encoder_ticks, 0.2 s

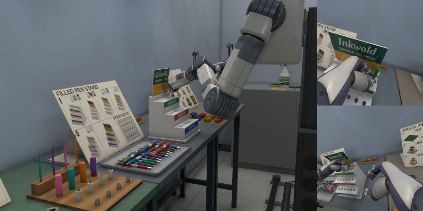R joints 14 97 -56 129 -119 -6 -104, 389 -250 1072, 5 82 -57, 99 -11 -8, 30, tips 15 24 124, 24 69 126, 7 69 125, -10 40 66, -22 39 60. L joints 20 13 -54 114 -18 -74 107, 515 -52 1033, 41 -62 -67, -85 -53 -3, 3, tips 15 -33 124, 16 -59 126, 6 -44 70, -10 -41 62, -22 -39 56. Torso joints 845. Base. Camera -65 1373 1221, 41 -89 -17, -91 -42 -1
2212,3153,1410,3516,695,1980,869,30,15,24,124,24,69,126,7,69,125,-10,40,66,-22,39,60,2278,2191,1432,3349,1843,1208,3271,3,15,-33,124,16,-59,126,6,-44,70,-10,-41,62,-22,-39,56,845,0,0,2048

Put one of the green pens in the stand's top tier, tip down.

2213,3153,1410,3516,696,1980,869,31,15,23,125,24,69,125,7,69,125,-10,40,66,-21,39,60,2278,2191,1432,3349,1844,1207,3271,7,15,-31,124,15,-62,126,6,-44,72,-10,-41,64,-22,-39,58,845,0,0,2048
